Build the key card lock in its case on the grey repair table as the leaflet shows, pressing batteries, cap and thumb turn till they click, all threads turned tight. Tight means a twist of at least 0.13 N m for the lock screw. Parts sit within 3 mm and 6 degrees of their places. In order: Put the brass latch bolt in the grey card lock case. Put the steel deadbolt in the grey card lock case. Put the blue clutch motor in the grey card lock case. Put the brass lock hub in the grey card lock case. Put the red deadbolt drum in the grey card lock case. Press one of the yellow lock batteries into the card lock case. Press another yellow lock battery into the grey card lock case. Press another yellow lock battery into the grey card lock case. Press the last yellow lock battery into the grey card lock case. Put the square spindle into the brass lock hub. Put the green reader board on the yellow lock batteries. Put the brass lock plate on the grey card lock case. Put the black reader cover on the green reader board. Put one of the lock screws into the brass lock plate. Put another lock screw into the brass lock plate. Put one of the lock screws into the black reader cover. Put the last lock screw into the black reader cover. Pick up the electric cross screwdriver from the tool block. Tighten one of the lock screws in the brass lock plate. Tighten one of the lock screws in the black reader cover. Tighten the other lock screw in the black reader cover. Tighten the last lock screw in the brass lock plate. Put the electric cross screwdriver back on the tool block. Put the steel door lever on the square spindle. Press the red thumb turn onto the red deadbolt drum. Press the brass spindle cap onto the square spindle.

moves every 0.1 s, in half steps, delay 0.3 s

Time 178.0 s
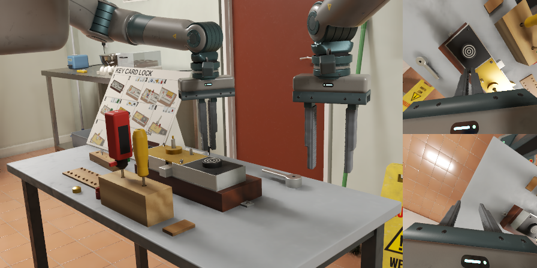C514 R554572458500600500412500548056e565464384 L498579526500600500402500480008e429498574

hold
L496502501
hold
hold
hold
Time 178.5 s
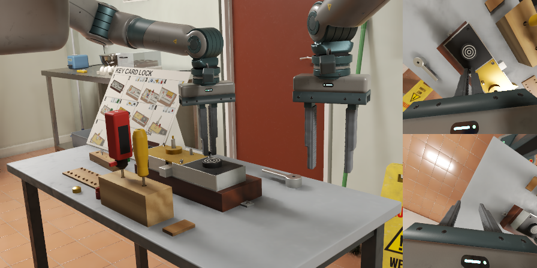C514 R554572458500600500412500548056e565464384 L498581526500600500402500480008e429500573

L497506500
L497512500
L497512500
hold
hold
hold
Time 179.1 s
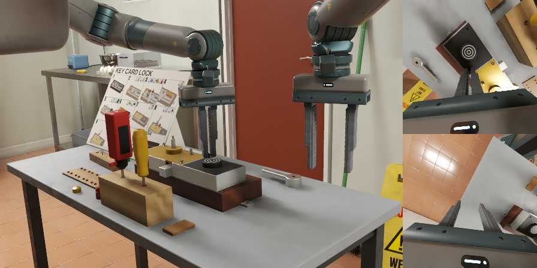C514 R554572458500600500412500548056e565464384 L498583526500600500402500480008e428500573

L497500500500500500510
L497500500500500500506
hold
L497498500
L497488500
